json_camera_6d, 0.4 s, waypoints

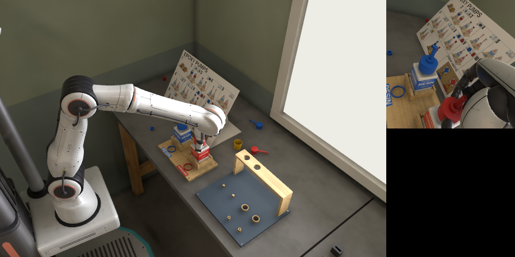R 27 52 1394, -13 69 71, 19 -69 70, 23, tips 22 34 155, 24 95 156, 9 62 91, -14 58 81, -31 58 73. Base. Camera 1942, -1 -73 -68
{"arm": {"position": [0.027, 0.052, 1.394], "rotation": [-0.972, -0.231, 0.043, 0.195, -0.688, 0.699], "gripper": 0.023, "thumb": [0.022, 0.034, 0.155], "index": [0.024, 0.095, 0.156], "middle": [0.009, 0.062, 0.091], "ring": [-0.014, 0.058, 0.081], "little": [-0.031, 0.058, 0.073]}, "base": [0.000, 0.000, 0.000]}

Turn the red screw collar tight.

{"arm": {"position": [0.028, 0.052, 1.393], "rotation": [-0.693, -0.569, 0.442, 0.719, -0.500, 0.483], "gripper": 0.008, "thumb": [0.024, 0.045, 0.152], "index": [0.025, 0.086, 0.153], "middle": [0.009, 0.062, 0.090], "ring": [-0.014, 0.060, 0.080], "little": [-0.031, 0.059, 0.072]}, "base": [0.000, 0.000, 0.000]}
